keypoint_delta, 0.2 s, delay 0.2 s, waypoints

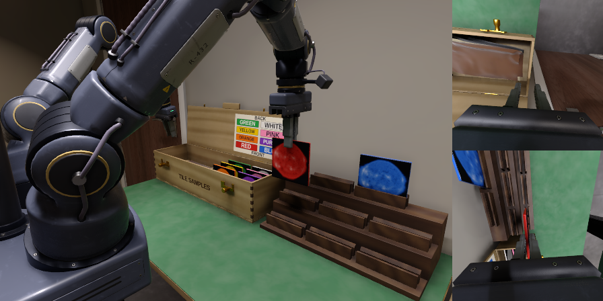R 153 158 661, 1 100 0, -73 0 -68, 6. L -246 224 1172, 15 98 15, -69 0 73, 28. Base. Camera 412, -1 25 97, 100 3 0

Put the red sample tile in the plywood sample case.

R430500580497500497503500503 L499500501501501499501500499 B500500499
